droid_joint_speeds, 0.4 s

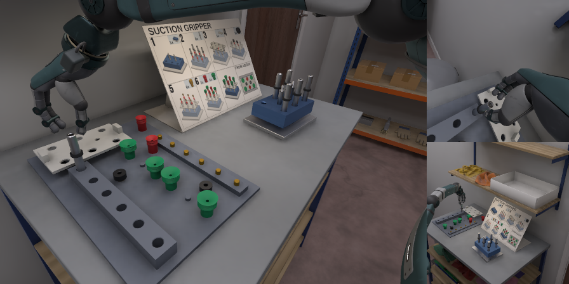R joints -32 47 53 43 0, 683 405 135, 0 0 -100, 85 53 0, 33, tips 15 23 124, 23 70 125, 6 71 125. Torso joints 480. Base. Camera 224 507 365, 57 -62 -54, -71 -70 5

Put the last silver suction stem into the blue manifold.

[0.00, 0.03, 0.13, -0.15, 0.00, 0.79, 0.000, 0.018, 0.000, -0.001, -0.021, 0.000, 0.002, -0.021, 0.000, 0.000, 0.000, 0.000, 0.000]
